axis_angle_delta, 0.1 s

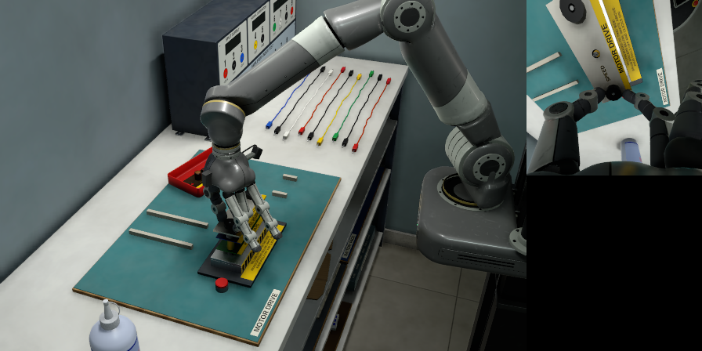R 580 186 153, 0 0 -100, -86 52 0, 30, tips 0 -28 176, 30 122 159, 0 25 178, -30 121 160. Base. Camera 207 1214 992, 23 -80 -55, -96 -27 -1

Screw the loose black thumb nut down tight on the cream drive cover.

position: 0.1 -0.1 -0.1; rotation: 0.00 0.00 1.00 19.0; gripper: 2.1; thumb: 0.0 0.4 0.1; index: 0.0 0.2 -0.2; middle: 0.0 -0.6 0.0; ring: 0.0 0.3 -0.3
base: 0.0 0.0 0.0
